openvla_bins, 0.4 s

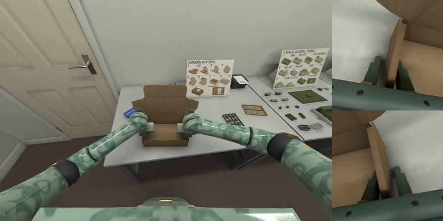R 111 122 664, -1 31 95, 100 1 1, 28. L -120 117 668, -1 31 95, 100 1 1, 28. Base. Head 0 49. Camera 1400, 0 -66 -75

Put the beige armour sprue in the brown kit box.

130 100 76 114 127 124 75 127 105 73 115 129 130 73 128 128 128 128 128
